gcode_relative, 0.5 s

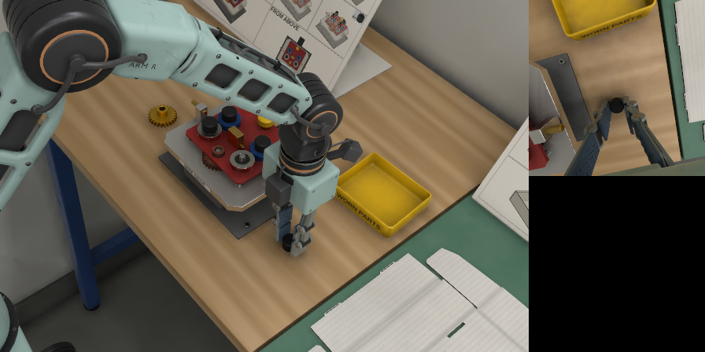R 511 -78 25, 1 1 -100, 12 -99 0, 25. Base. Camera 56 -583 939, 40 52 -75, 83 -56 6

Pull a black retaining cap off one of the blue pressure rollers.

G91 G1 X0.4 Y0.3 Z3.7 A0.0 B0.0 C0.0 S39.6
